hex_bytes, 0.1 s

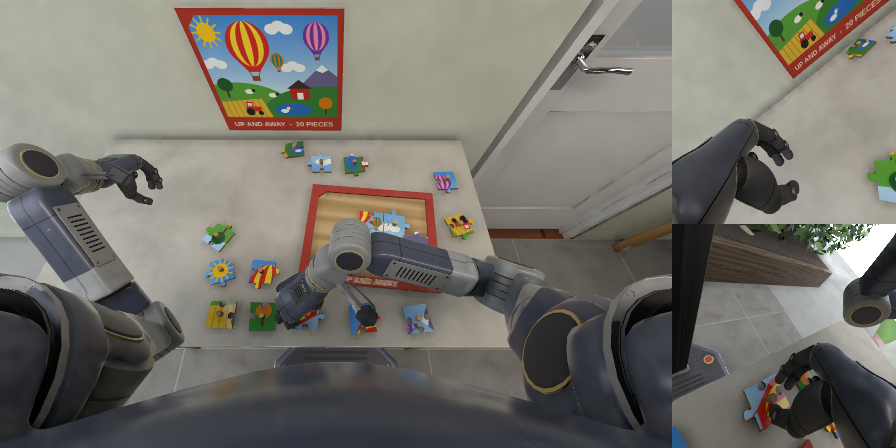R -69 592 95, 0 100 0, -87 0 -50, 26, tips 15 27 124, 24 68 126, 6 67 125, -10 40 66, -22 39 59. L -425 500 347, 0 100 0, 0 0 -100, 26, tips 15 -26 124, 24 -68 125, 6 -67 125, -10 -40 66, -21 -40 59. Base. Head 0 62. Camera 636, 0 88 47, 100 0 0

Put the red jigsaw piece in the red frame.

7FA7F9853800800800C7A7FF82680D8017C58018017D5804800800800800800800800800800800800800B96800800800800800800800800800800800800800800800800800800800800
